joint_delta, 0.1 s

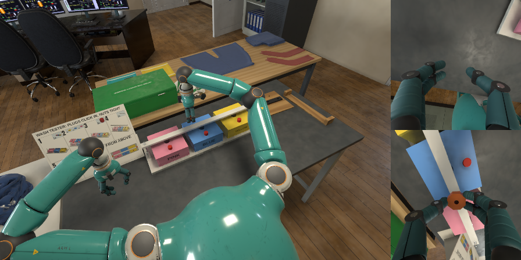R joints 136 56 -75 77 109 -106 -107, 561 -126 196, -1 0 -100, -95 31 1, 25, tips 0 -21 145, 12 21 146, -12 20 146. L joints 134 99 -72 127 -59 101 -19, 372 277 165, 0 0 -100, 17 -98 0, 38, tips 0 28 146, 12 -27 147, -12 -27 147. Torso joints 337. Base. Camera -137 117 850, 66 -25 -71, -43 -90 -9

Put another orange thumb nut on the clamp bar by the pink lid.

R500500500500500500500486t500520492i500483494m500485495 L500500500500500500500501t500500500i500500500 B500522499
